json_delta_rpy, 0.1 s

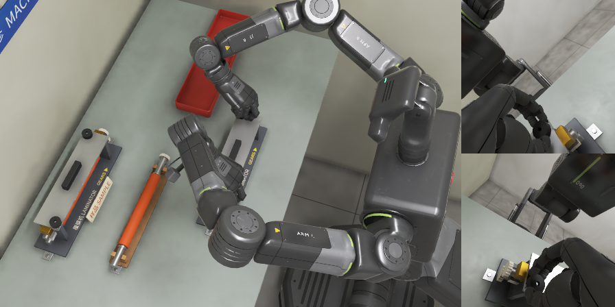R 488 -133 115, 0 0 -100, -98 18 0, 17, tips 18 32 123, 24 62 124, 5 66 125, -10 40 62, -21 39 56. L 447 133 116, 0 0 -100, 99 -17 0, 18, tips 15 -31 124, 24 -63 125, 6 -65 125, -10 -40 63, -21 -39 57. Base. Camera 219 784 1456, 16 -49 -85, -95 -33 1

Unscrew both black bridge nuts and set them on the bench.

{"right": {"position": {"x": 0.7, "y": 0.7, "z": 0.3}, "rotation": {"roll": 0.0, "pitch": 0.0, "yaw": 11.9}, "grip": 0.02, "thumb": {"thumb_x": 0.4, "thumb_y": 2.2, "thumb_z": -2.0}, "index": {"index_x": -0.3, "index_y": -1.7, "index_z": -0.9}, "middle": {"middle_x": 0.1, "middle_y": -1.0, "middle_z": -1.0}}, "left": {"position": {"x": 0.0, "y": 0.9, "z": 0.1}, "rotation": {"roll": -0.1, "pitch": 0.0, "yaw": 11.8}, "grip": 0.04, "thumb": {"thumb_x": -1.0, "thumb_y": 2.5, "thumb_z": 0.9}, "index": {"index_x": 0.0, "index_y": -1.3, "index_z": 0.0}, "middle": {"middle_x": 0.3, "middle_y": -1.7, "middle_z": 1.5}}}
